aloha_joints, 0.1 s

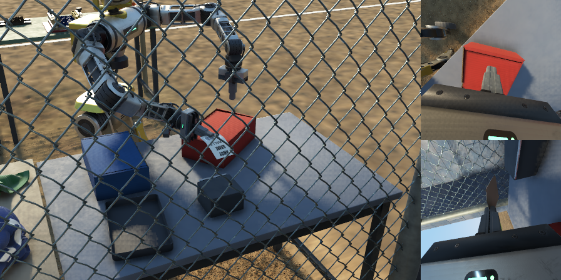R joints 66 45 -111 107 -23 -91 28, 533 -264 169, 93 -36 -9, -9 2 -100, 0. L joints 94 20 -105 77 97 -77 -43, 509 83 174, 0 0 -100, 99 -16 0, 0. Torso joints 459. Base. Camera 1006 -1621 926, -29 83 -47, 94 33 0
[1.634, 0.345, -1.838, 1.344, 1.689, -1.348, -0.758, 0.00, 1.159, 0.789, -1.932, 1.869, -0.409, -1.594, 0.491, 0.00, 0.459, 0.000, 0.000, 0.000]

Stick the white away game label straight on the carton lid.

[1.631, 0.345, -1.839, 1.343, 1.687, -1.345, -0.758, 0.00, 1.167, 0.724, -1.943, 1.987, -0.382, -1.607, 0.432, 0.00, 0.460, 0.000, 0.000, 0.000]
